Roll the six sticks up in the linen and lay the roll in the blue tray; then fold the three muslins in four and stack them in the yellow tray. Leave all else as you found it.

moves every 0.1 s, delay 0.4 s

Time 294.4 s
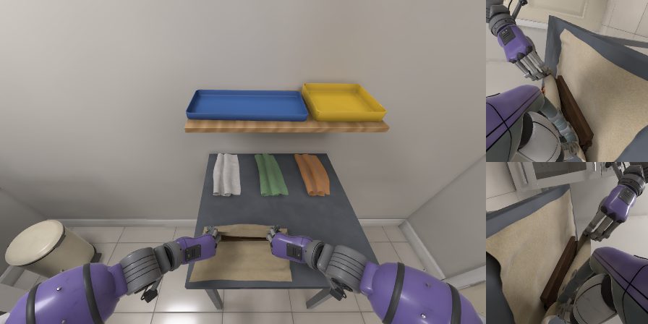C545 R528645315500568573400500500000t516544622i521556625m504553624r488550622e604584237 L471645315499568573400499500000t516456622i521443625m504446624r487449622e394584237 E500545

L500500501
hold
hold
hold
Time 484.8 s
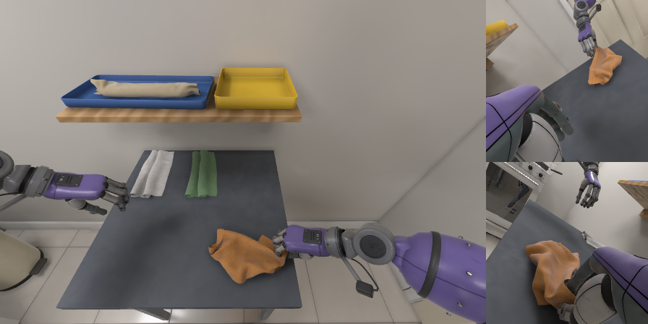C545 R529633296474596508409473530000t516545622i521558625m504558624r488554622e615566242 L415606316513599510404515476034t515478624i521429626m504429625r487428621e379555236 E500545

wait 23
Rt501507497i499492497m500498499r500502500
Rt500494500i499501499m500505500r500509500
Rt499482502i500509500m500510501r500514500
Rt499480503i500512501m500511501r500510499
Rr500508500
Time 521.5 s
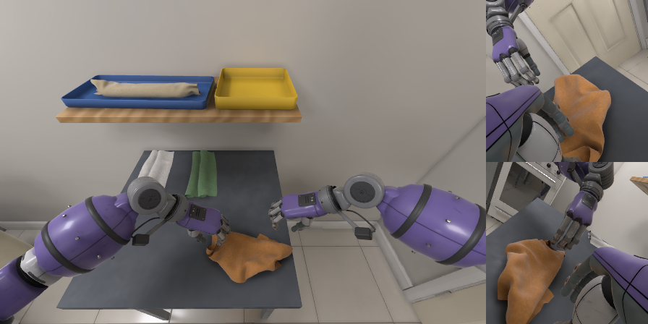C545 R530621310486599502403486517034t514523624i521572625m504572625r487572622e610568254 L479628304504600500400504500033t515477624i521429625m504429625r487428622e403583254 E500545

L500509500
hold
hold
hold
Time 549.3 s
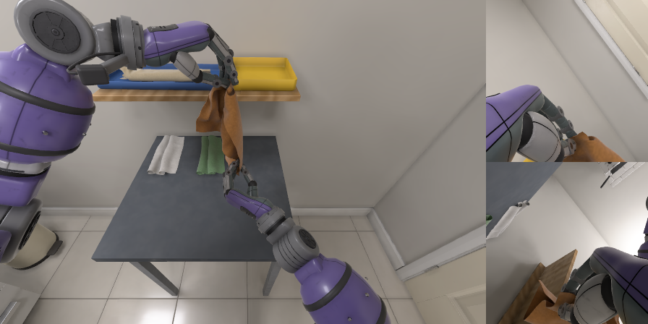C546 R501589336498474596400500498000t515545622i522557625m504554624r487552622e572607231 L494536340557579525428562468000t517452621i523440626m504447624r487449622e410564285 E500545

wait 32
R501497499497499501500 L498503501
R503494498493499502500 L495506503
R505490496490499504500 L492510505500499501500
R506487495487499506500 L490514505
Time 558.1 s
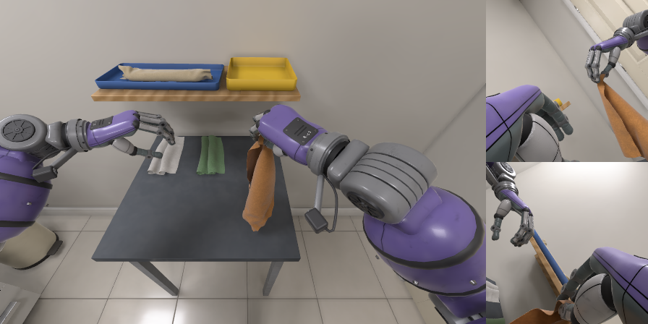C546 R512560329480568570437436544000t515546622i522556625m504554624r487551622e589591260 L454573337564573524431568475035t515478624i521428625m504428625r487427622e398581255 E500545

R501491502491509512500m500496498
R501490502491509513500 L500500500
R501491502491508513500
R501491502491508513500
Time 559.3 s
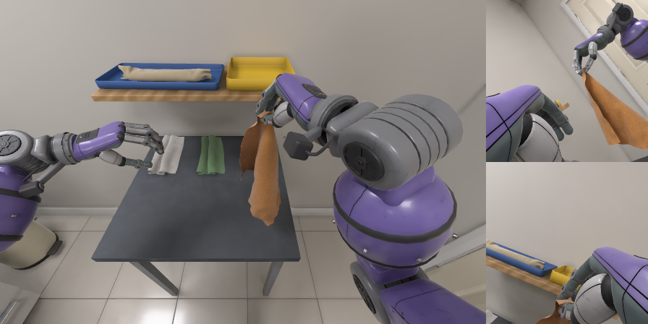C546 R512550332460576552497443582000t515546622i522556625m504554624r487551622e563594272 L449576333567571524433571477035t515478624i521428625m504428625r487427622e397582250 E500545

hold
hold
hold
hold
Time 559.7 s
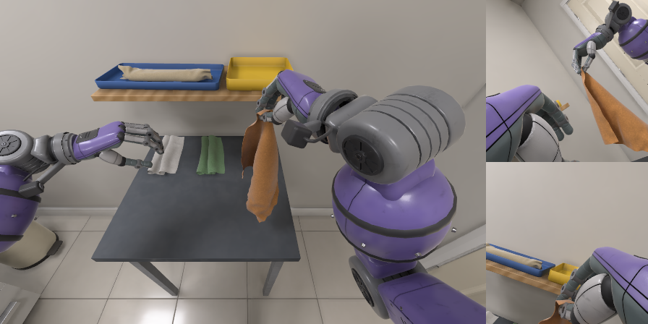C546 R512549332459576550500445583000t515546622i522557625m504554624r487551622e563593273 L449576333567571524433571477035t515478624i521428625m504428625r487427622e397582250 E500545

hold
hold
hold
hold
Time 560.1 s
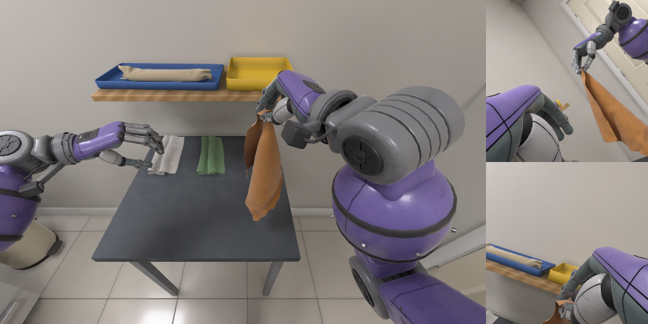C546 R512549332459576550500445583000t515546622i522556625m504554624r487551622e563593273 L449576333567571524433571477035t515478624i521428625m504428625r487427622e397582250 E500545

hold
hold
hold
hold
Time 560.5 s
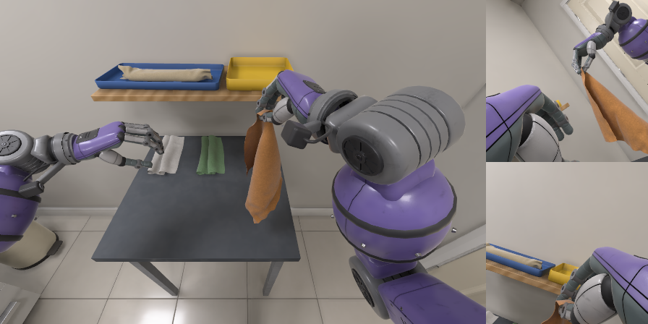C546 R512549332459576550500445583000t515546622i522556625m504554624r487551622e563593273 L449576333567571524433571477035t515478624i521428625m504428625r487427622e397582250 E500545

hold
hold
hold
hold
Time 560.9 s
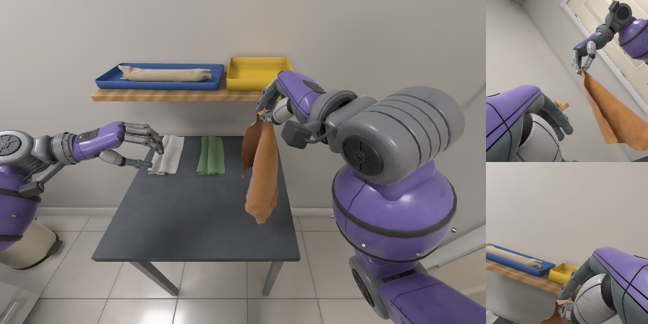C546 R512549332459576550500445583000t515546622i522556625m504554624r487551622e563593273 L449576333567571524433571477035t515478624i521428625m504428625r487427622e397582250 E500545

hold
hold
hold
hold
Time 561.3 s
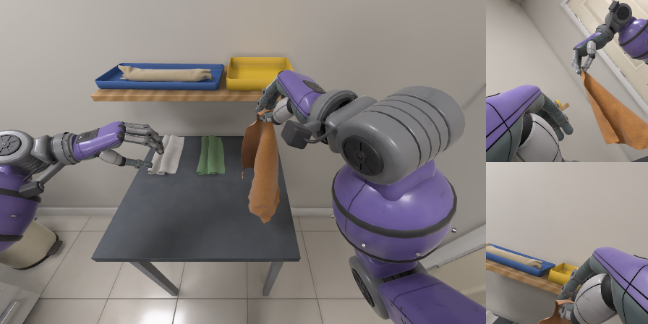C546 R512549332459576550500445583000t515546622i522556625m504554624r487551622e563593273 L449576333567571524433571477035t515478624i521428625m504428625r487427622e397582250 E500545

hold
hold
hold
hold
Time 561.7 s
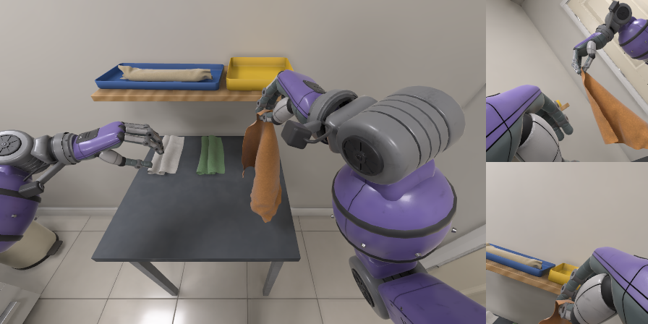C546 R512549332459576550500445583000t515546622i522556625m504554624r487551622e563593273 L449576333567571524433571477035t515478624i521428625m504428625r487427622e397582250 E500545

hold
hold
hold
hold
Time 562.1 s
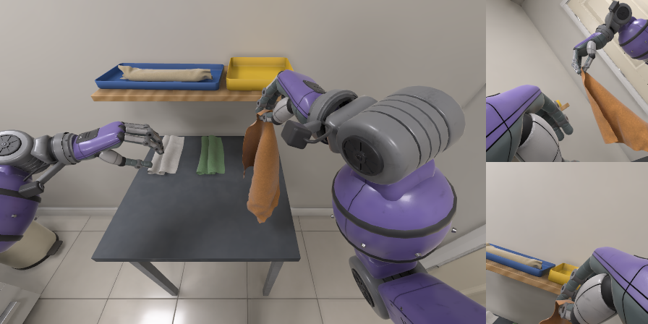C546 R512549332459576550500445583000t515546622i522556625m504554624r487551622e563593273 L449576333567571524433571477035t515478624i521428625m504428625r487427622e397582250 E500545

hold
hold
hold
hold
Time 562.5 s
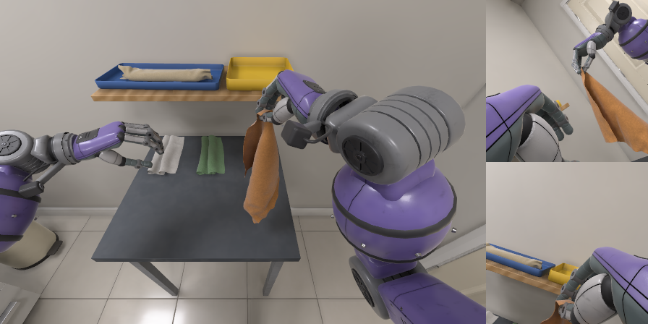C546 R512549332459576550500445583000t515546622i522556625m504554624r487551622e563593273 L449576333567571524433571477035t515478624i521428625m504428625r487427622e397582250 E500545

hold
hold
hold
hold
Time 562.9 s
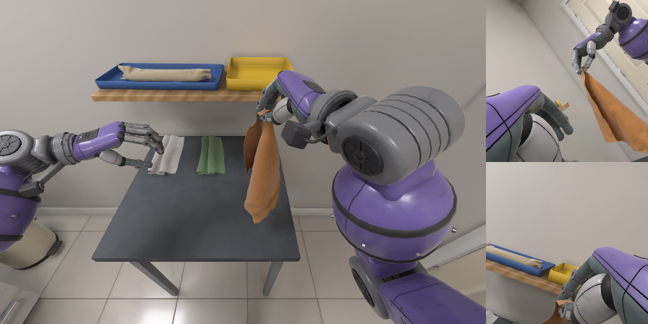C546 R512549332459576550500445583000t515546622i522556625m504554624r487551622e563593273 L449576333567571524433571477035t515478624i521428625m504428625r487427622e397582250 E500545

hold
hold
hold
hold
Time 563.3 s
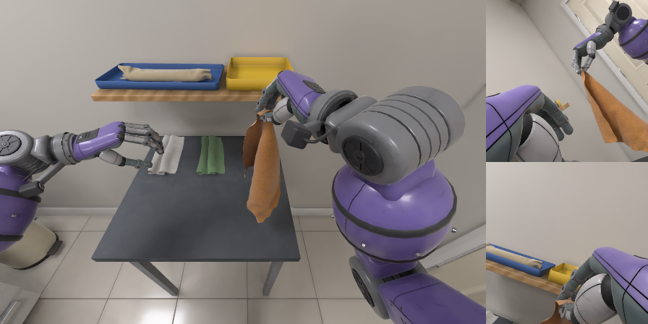C546 R512549332459576550500445583000t515546622i522556625m504554624r487551622e563593273 L449576333567571524433571477035t515478624i521428625m504428625r487427622e397582250 E500545

hold
hold
hold
hold
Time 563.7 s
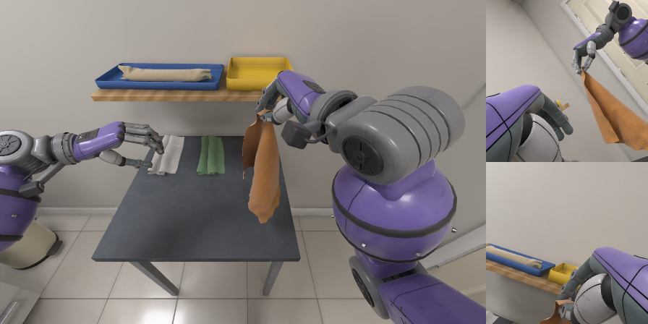C546 R512549332459576550500445583000t515546622i522556625m504554624r487551622e563593273 L449576333567571524433571477035t515478624i521428625m504428625r487427622e397582250 E500545

hold
hold
hold
hold
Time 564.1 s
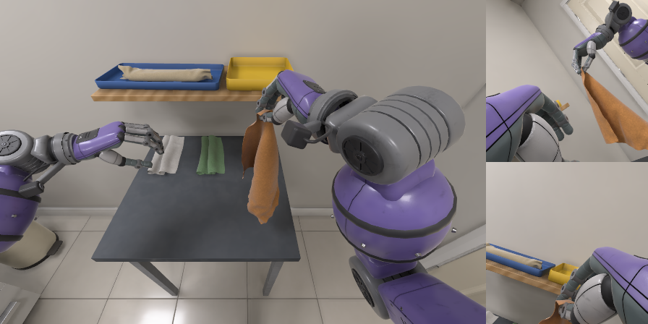C546 R512549332459576550500445583000t515546622i522556625m504554624r487551622e563593273 L449576333567571524433571477035t515478624i521428625m504428625r487427622e397582250 E500545

hold
hold
hold
hold
hold
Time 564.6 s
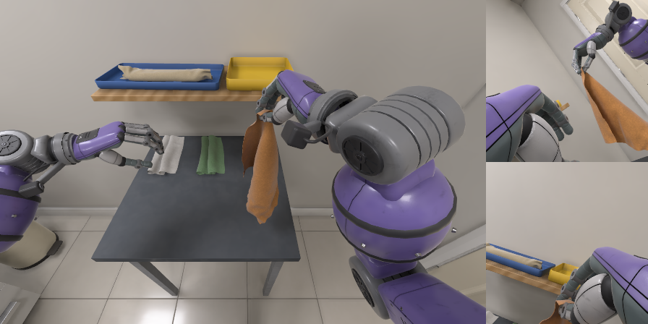C546 R512549332459576550500445583000t515546622i522556625m504554624r487551622e563593273 L449576333567571524433571477035t515478624i521428625m504428625r487427622e397582250 E500545

hold
hold
hold
hold
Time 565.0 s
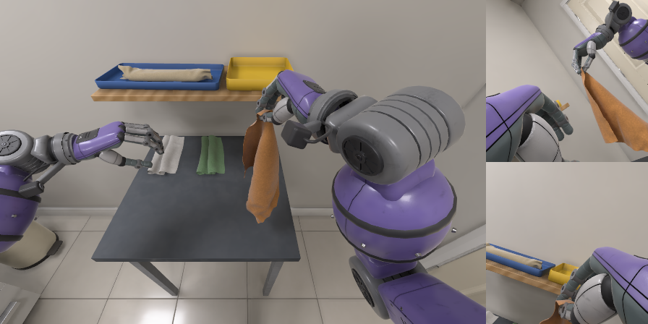C546 R512549332459576550500445583000t515546622i522556625m504554624r487551622e563593273 L449576333567571524433571477035t515478624i521428625m504428625r487427622e397582250 E500545

hold
hold
hold
hold
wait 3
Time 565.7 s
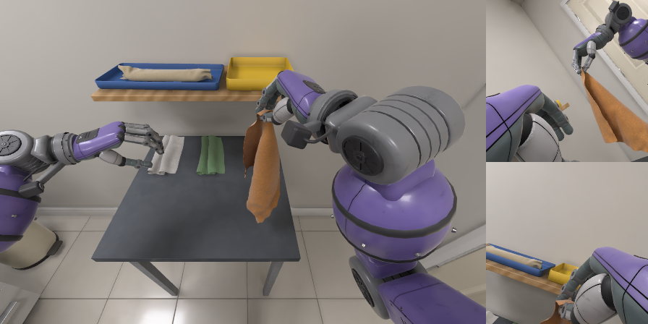C546 R512549332459576550500445583000t515546622i522556625m504554624r487551622e563593273 L449576333567571524433571477035t515478624i521428625m504428625r487427622e397582250 E500545

hold
hold
hold
hold
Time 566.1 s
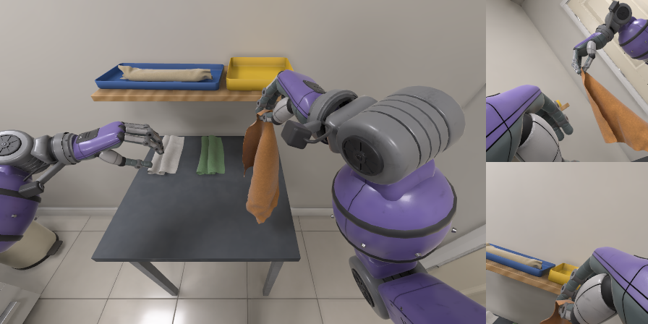C546 R512549332459576550500445583000t515546622i522556625m504554624r487551622e563593273 L449576333567571524433571477035t515478624i521428625m504428625r487427622e397582250 E500545

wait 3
L503502500498499497500
L506504500496496494500
L510506499494494491500
L513507499492492489500
L515508499491491487500
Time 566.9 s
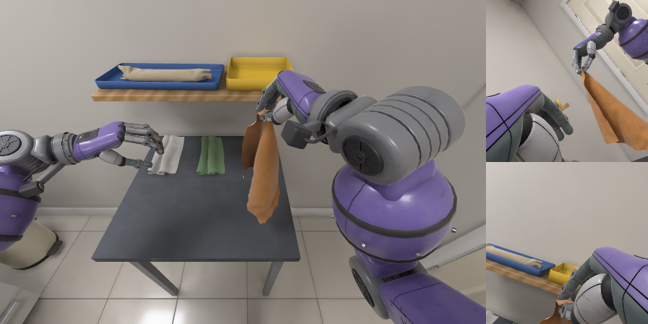C546 R512549332459576550500445583000t515546622i522556625m504554624r487551622e563593273 L449576333567571524433571477035t515478624i521428625m504428625r487427622e397582250 E500545

L515509498492490486500
L515509498492490487500
L515509498491491487500
L515508499491491487500
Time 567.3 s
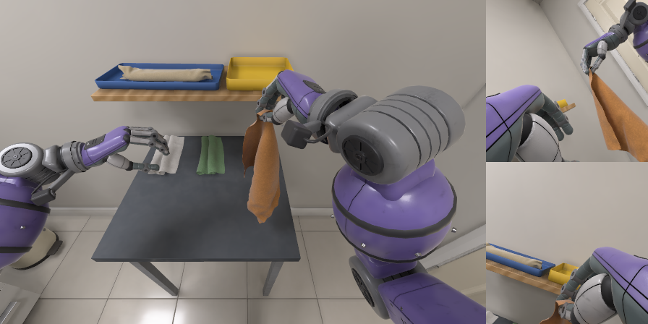C546 R512549332459576550500445583000t515546622i522556625m504554624r487551622e563593273 L453578333573564523444575465035t515478624i521428625m504428625r487427622e399586246 E500545

L515508499492490487500
L515509498492490487500
L515509498492491487500e514511483
L516509498491491486500
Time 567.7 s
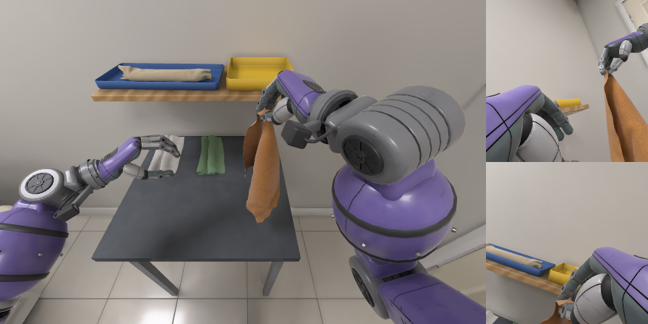C546 R512549332459576550500445583000t515546622i522556625m504554624r487551622e563593273 L460582332581553527465579449035t515478624i521428625m504428625r487427622e405593239 E500545

L516508498491491486500t500498500i500502500m500502500r500502500
L516508498491491487500t501495500i500501500m500501500
L516509498491490487500t500498500m500501500
L515509498492490487500t500495499i500502500m500501500
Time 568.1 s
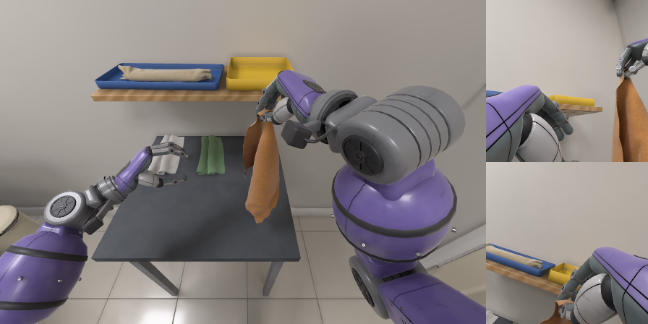C546 R512549332459576550500445583000t515546622i522556625m504554624r487551622e563593273 L466585332585541532488576436035t515478624i521428625m504428625r487427622e411599231 E500545

L516509498492491487500t500501500i500501500
L516508498492491487500
L516508498491491488500i500499500
L516508498491491487500
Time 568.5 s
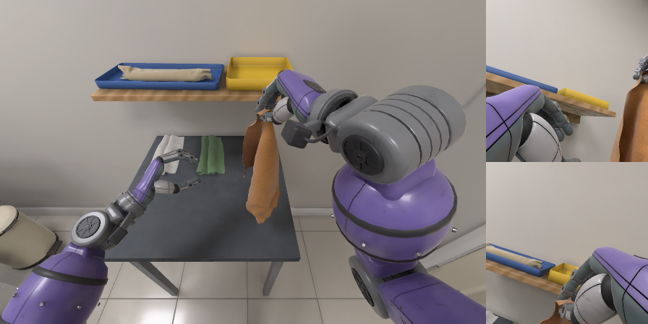C546 R512549332459576550500445583000t515546622i522556625m504554624r487551622e563593273 L473588331587529539511567426031t515475624i521430625m504429625r487429621e417602224 E500545

L516509498491491487500
L517508498492490487500t500501500
L516508498492490488500e513504497
L517509498491491487500e518505496
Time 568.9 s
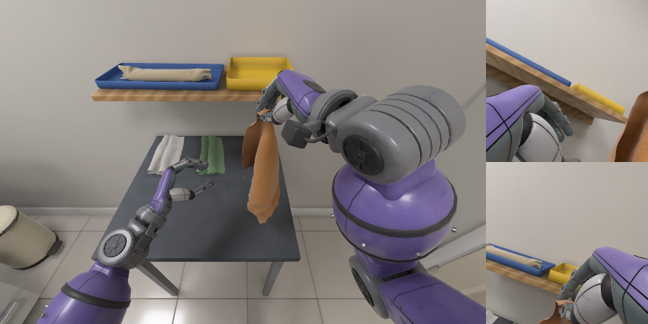C546 R512549332459576550500445583000t515546622i522556625m504554624r487551622e563593273 L478590331586519547530555422030t515475624i521431625m504430625r487429621e424605219 E500545

L517508498491491487500e523506495
L517508498491491487500
L517508498491491487500t500498500i500501500m500501500r500502500e528505495
L516507500492492488500t500497500e523503500
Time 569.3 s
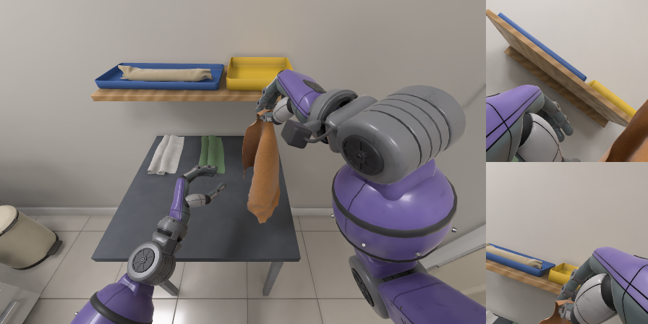C546 R512549332459576550500445583000t515546622i522556625m504554624r487551622e563593273 L485593330582510557550537422031t515476624i521430625m504430625r487429621e428606217 E500545

L516507502493492489500t501490498i500505499m500503499e518503505
L515505507495494493500t500499500i501500500m500501500e511503514
L514502512497497497500t500494499i500503500m500502500e503503521
L512500516t499505501i500499501m500499501e497502527
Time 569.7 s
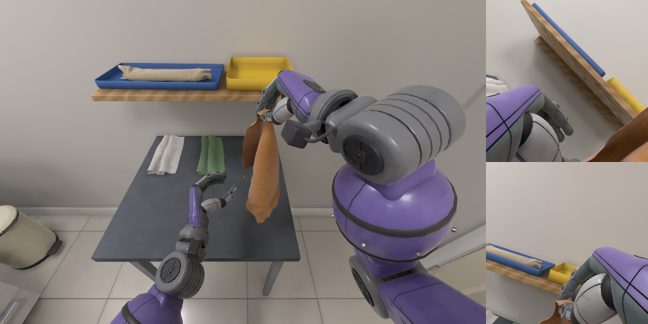C546 R512549332459576550500445583000t515546622i522556625m504554624r487551622e563593273 L492596330575503566565516426032t515477624i521430625m504430625r487430621e439608215 E500545

L509500517t500504501e494501528
L507500517e493500528
L507500517500500500500e493499527
L506500514e495498522
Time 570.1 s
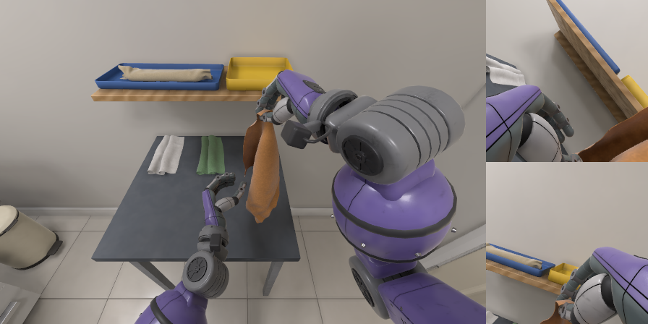C546 R512549332459576550500445583000t515546622i522556625m504554624r487551622e563593273 L499599332568500573573500432023t515471624i521432625m504433625r487431621e444610219 E500545

L504500510e496498516
L501500505
hold
L500500500
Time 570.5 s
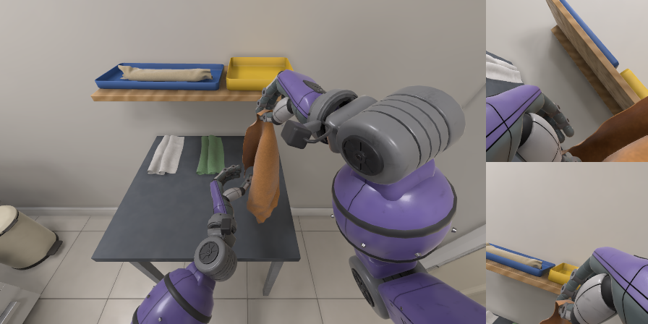C546 R512549332459576550500445583000t515546622i522556625m504554624r487551622e563593273 L502599339568500574574500432028t515474624i521432625m504432626r487431621e442610231 E500545

hold
Lt500497500i500502500m500503500r500503500
Lt500494499i500503499m500502499
Lt500498500i500502500m500502500r500502500
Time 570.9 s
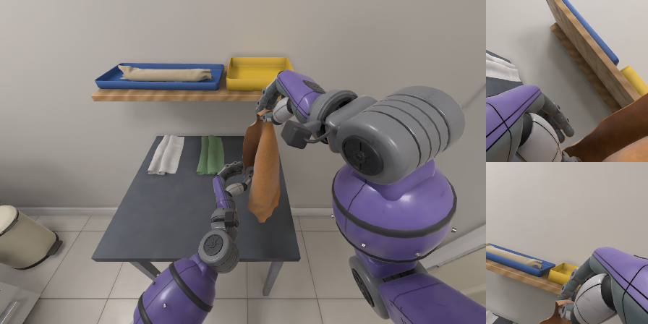C546 R512549332459576550500445583000t515546622i522556625m504554624r487551622e563593273 L503599342568500574574500432028t515474624i521432625m504432626r487431621e441609235 E500545

Lt500498500i500501500m500501500r500503500
Lt501492498i500505499m500503499
Lt499500500i500501500m500501500
Lt500493498i500504499m500502499
Lt499503501i500500501m500501501
Lt500497500i500502500m500501500
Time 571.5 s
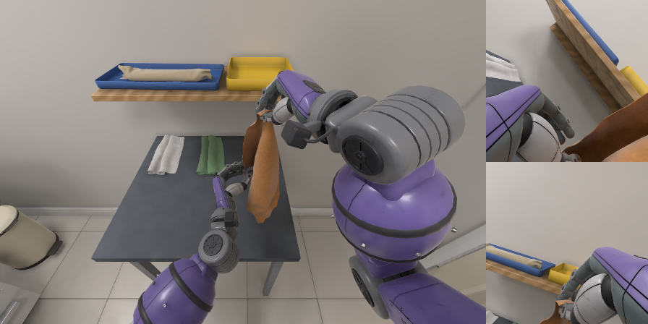C546 R512549332459576550500445583000t515546622i522556625m504554624r487551622e563593273 L503599342568500574574500432021t515470624i521435625m504434625r487435621e441609235 E500545

Lt501490497i500505498m500503499
Lt501500500i500501500m500501500r500503500
Lt500496499i500503500m500502500r500506500
Lt499507502i500497501m500499501r500503500
Lt500496499i500502499m500502499r500503500
Lt500503502i500500501m500501501
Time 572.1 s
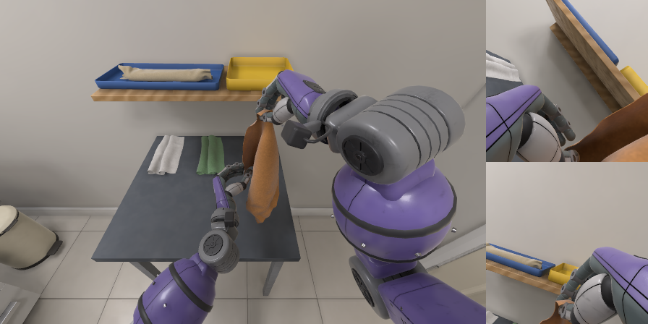C546 R512549332459576550500445583000t515546622i522556625m504554624r487551622e563593273 L503599342568500574574500432010t515463623i521440624m504437625r487437621e441609235 E500545

Lt500502500i500499500m499500500
Lt500494498i500503499m500502499r500502500
Lt500499500i500502500m500504500r501500500
Lt500495499i500503500m500502500r500502500
Lt501490497i500506498m500503499
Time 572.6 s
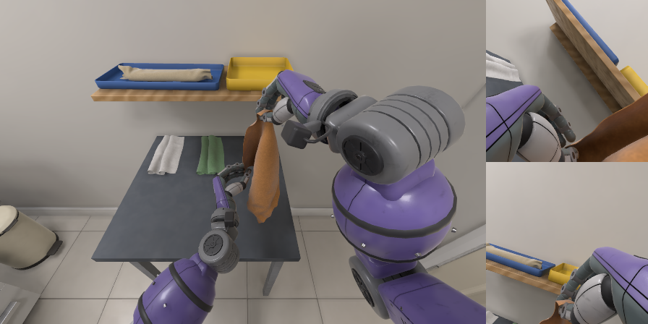C546 R512549332459576550500445583000t515546622i522556625m504554624r487551622e563593273 L503599342568500574574500432009t515463624i521441625m504439625r487442622e441609235 E500545

Lt502481493i499511496m500505498r500503500
Lt502485494r500502500
Lt502485494
Li500511496m501503499r500502500
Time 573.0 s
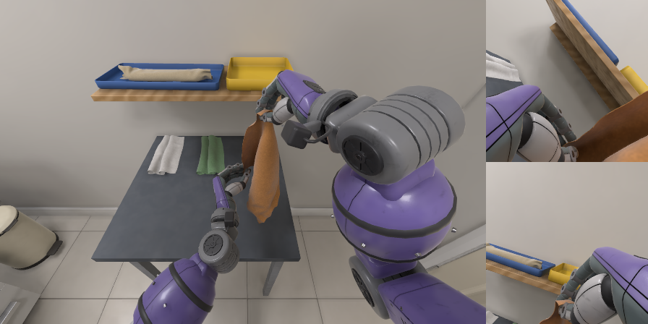C546 R512549332459576550500445583000t515546622i522556625m504554624r487551622e563593273 L503599342568500574574500432002t515460623i521443625m504442625r488444622e441609235 E500545

Lt502485494
Li499512496m500504499
Lr500501500
Lt502485493m500504498
